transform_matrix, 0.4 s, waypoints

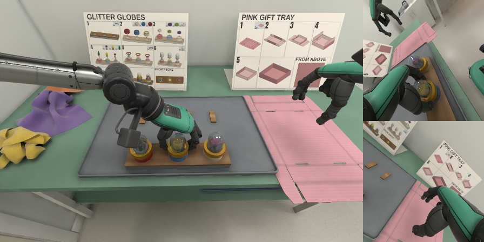R 453 -310 173, 0 0 -100, 100 5 0, 69, tips 15 5 124, 24 89 125, 6 89 126, -10 40 66, -22 40 59. L 409 7 71, 2 3 -100, -13 99 2, 50, tips 16 -12 125, 23 -77 125, 6 -77 125, -10 -43 56, -22 -42 51. Base. Head 0 35. Camera 179 0 417, 68 0 -74, 0 -100 0
right matrix: -0.053 0.999 0.003 0.453 0.999 0.053 -0.002 -0.310 -0.002 0.003 -1.000 0.173; gripper: 0.069; thumb: 0.015 0.005 0.124; index: 0.024 0.089 0.125; middle: 0.006 0.089 0.126; ring: -0.010 0.040 0.066; little: -0.022 0.040 0.059
left matrix: -0.991 -0.132 0.024 0.409 -0.132 0.991 0.027 0.007 -0.027 0.024 -0.999 0.071; gripper: 0.050; thumb: 0.016 -0.012 0.125; index: 0.023 -0.077 0.125; middle: 0.006 -0.077 0.125; ring: -0.010 -0.043 0.056; little: -0.022 -0.042 0.051
base: 0.000 0.000 0.000
head: -0.002 0.612

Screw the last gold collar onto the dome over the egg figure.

right matrix: -0.053 0.999 0.002 0.453 0.999 0.053 -0.001 -0.310 -0.001 0.002 -1.000 0.172; thumb: 0.015 0.004 0.124; little: -0.021 0.040 0.059
left matrix: -0.794 0.607 0.034 0.407 0.607 0.794 0.005 0.006 -0.023 0.025 -0.999 0.070; gripper: 0.036; thumb: 0.017 -0.031 0.122; index: 0.023 -0.068 0.124; middle: 0.005 -0.070 0.124; ring: -0.011 -0.042 0.056
head: -0.004 0.614
